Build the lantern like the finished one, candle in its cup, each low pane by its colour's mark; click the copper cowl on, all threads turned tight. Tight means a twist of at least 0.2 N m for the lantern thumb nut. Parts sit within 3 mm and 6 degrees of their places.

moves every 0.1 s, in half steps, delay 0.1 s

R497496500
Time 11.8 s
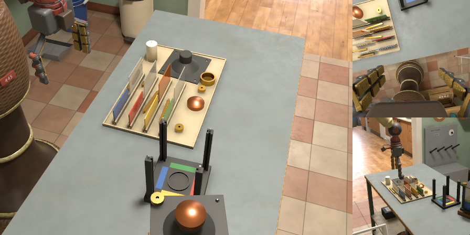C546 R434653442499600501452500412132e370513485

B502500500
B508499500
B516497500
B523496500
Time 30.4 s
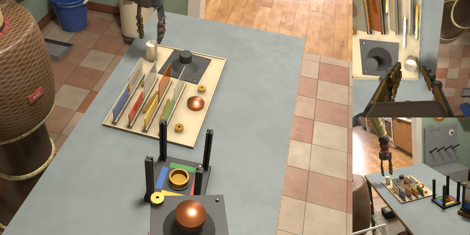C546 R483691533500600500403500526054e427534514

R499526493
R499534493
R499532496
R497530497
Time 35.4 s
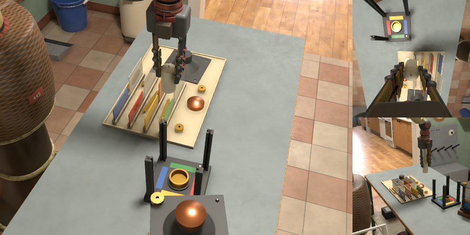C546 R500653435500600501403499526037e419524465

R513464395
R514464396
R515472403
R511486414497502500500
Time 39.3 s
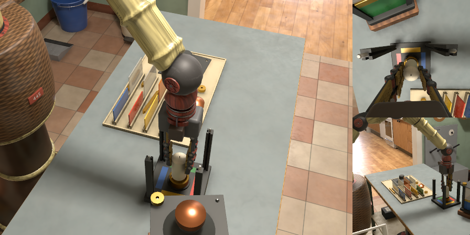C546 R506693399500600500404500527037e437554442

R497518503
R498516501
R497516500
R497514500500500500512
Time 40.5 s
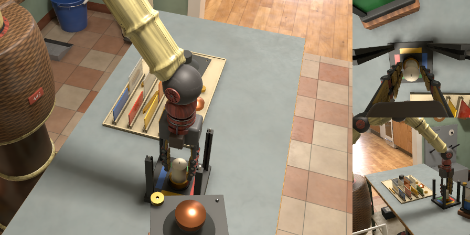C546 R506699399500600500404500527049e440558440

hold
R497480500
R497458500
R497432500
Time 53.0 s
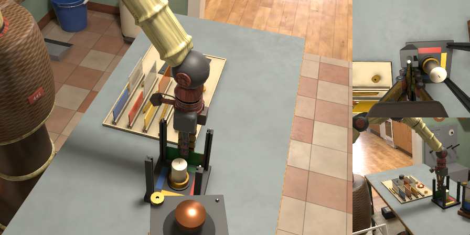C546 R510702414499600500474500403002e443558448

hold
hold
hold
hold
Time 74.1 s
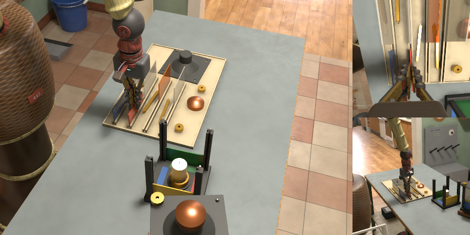C546 R473705463500600500595500469002e432539473

R497464500
R499466498
R505452496
R513436491
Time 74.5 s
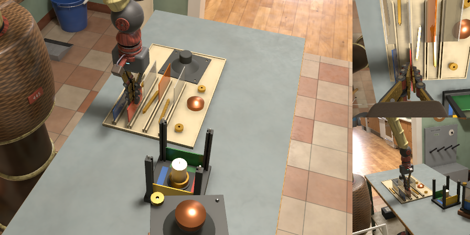C546 R473698462500600500595500469002e428534473

R530422482
R549420474
R568430463500498500500
R580446455502498499500
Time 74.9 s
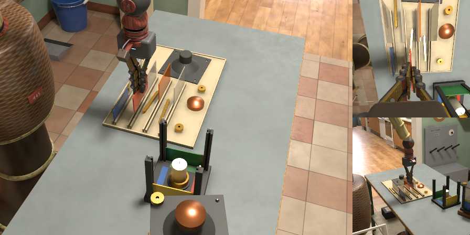C546 R482681458500600500595500469002e422527473

R585456449
R581458441502498499500
R573456435503498497500
R565454429503498497500
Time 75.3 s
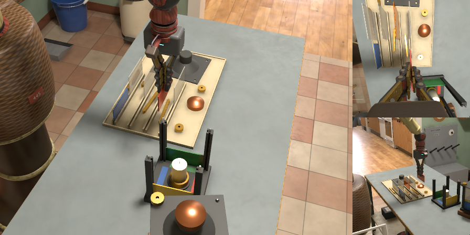C546 R500672447500600502596501470002e428530467

R557452422
R550454417500498497500
R541456412500498497500
R533456406502498499500
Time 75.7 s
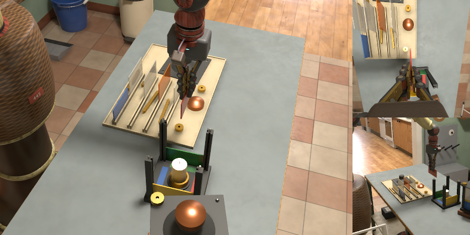C546 R513663429501600504596500472002e431535459

R525456403502498499500
R516458402502498499500
R509462406502498499500
R505466414
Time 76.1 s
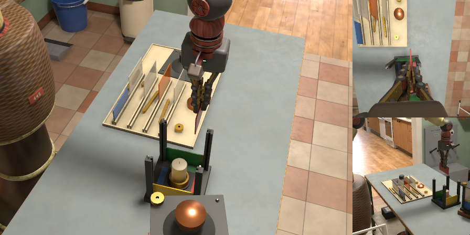C546 R518655411501600506596501473002e433539451

R503486432502500499500
R502506451502500499500
R502522472
R499524490502500499500
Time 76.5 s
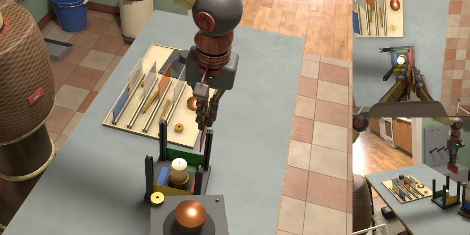C546 R520653395501600508596501474002e435546442

R497516500
hold
hold
hold
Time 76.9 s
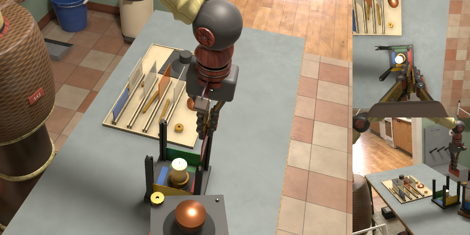C546 R520657394502600508596500474002e436547441

hold
R498502501
R497506503
R497508503
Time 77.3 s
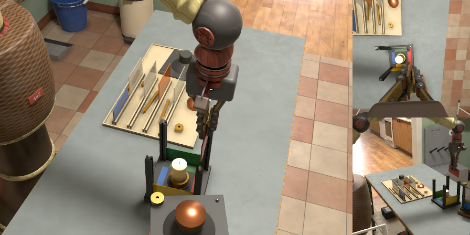C546 R520657394502600508596501474002e436547441

R496508501
R496512501
R497516500
R498518501
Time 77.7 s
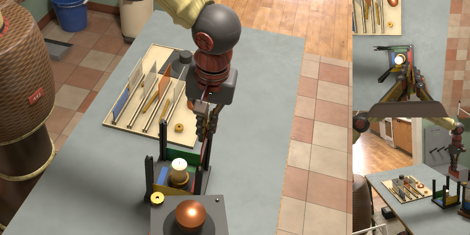C546 R520660394502600508596500474002e437549441

R498518501499498498500
R496512501497498500500
R496506501493500501500
R498508504488502502500
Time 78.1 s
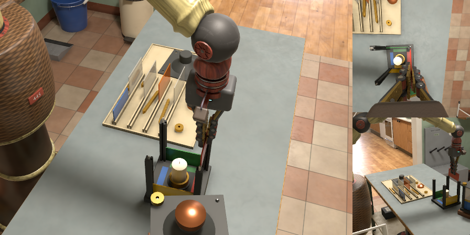C546 R520664394502600507597500474002e437549441

R499512508487500503500
R498508507491500502500
hold
hold
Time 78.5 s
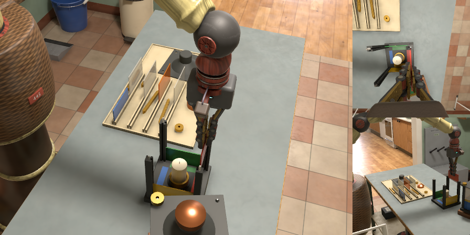C546 R520667396500600499597500474002e438549444

R496512498
R496532498
R497556500
R498570501
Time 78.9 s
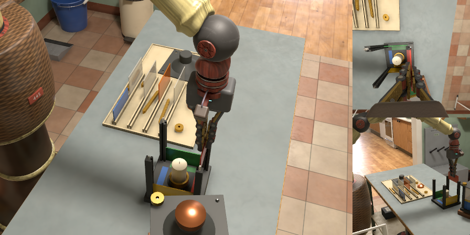C546 R520670395500600500597500474002e439551443

R497580503
R497578500
R497574500
R496568501
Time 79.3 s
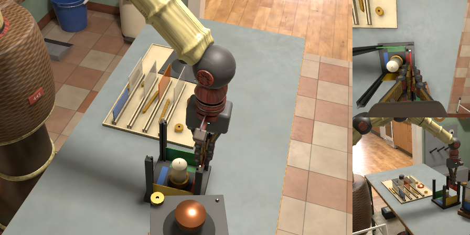C546 R520689396500600500597500474002e444563440

R496552501
R497536500
R497522500
R497516500500500500511
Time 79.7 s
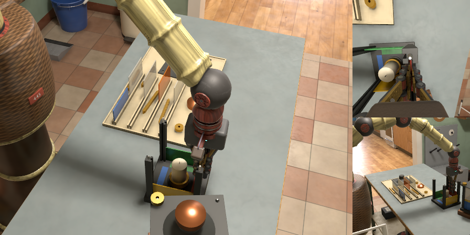C546 R520701396500600500597500474002e446568439

R497508500
hold
hold
hold
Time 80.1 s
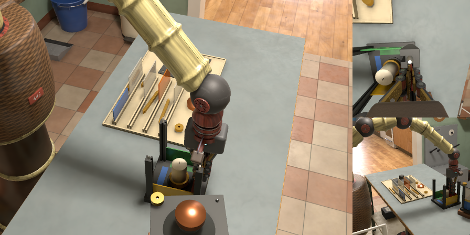C546 R520703396500600500597500474009e447570439

hold
hold
hold
R497478500
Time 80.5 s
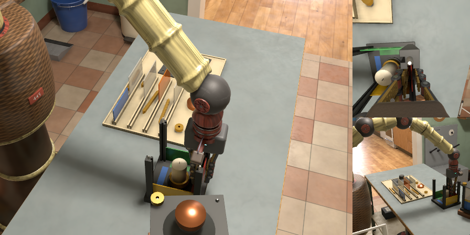C546 R520703396500600500597500474017e447570439

R497458500
R497432500
R496418501
R495402504
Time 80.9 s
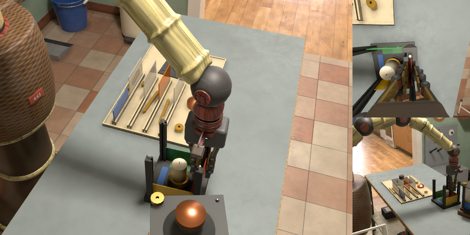C546 R520695396500600500597500474017e445564440

R489396509
R478396521
R467404536
R453424553
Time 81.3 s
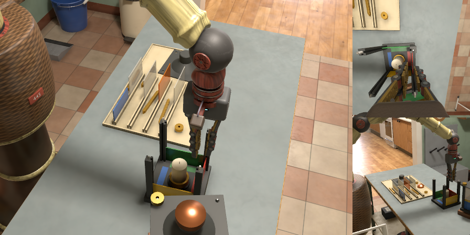C546 R517672399500600499597499474017e436546446

R442444568501502502500
R436468576
R431486580501502502500
R430500581501502502500
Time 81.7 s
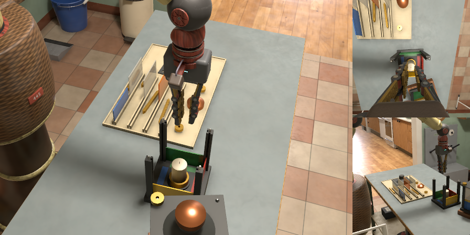C546 R505662414501600499596499473017e425532456

R430504581501502502500
R430506581501502502500
R430506581
R430506581503502500500
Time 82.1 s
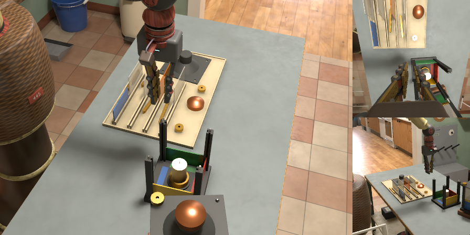C546 R491663432500600499596499471017e416523466

R428506579
R430510578501502502500
R433516578501502502500
R436532576501502502500
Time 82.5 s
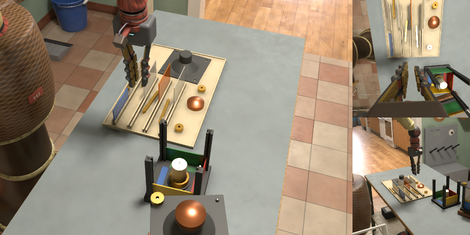C546 R477665447501600499596499470017e409519472

R441548569503502500500
R450568556503502500500
R461578541
R474582528
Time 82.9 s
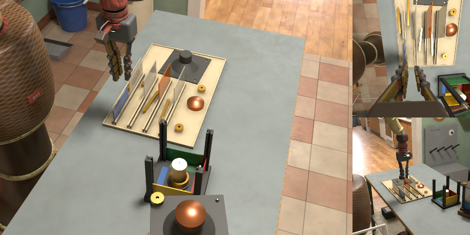C546 R464678463500600499595500469017e410521477

R485572516
R491554505
R496534501
R497514500
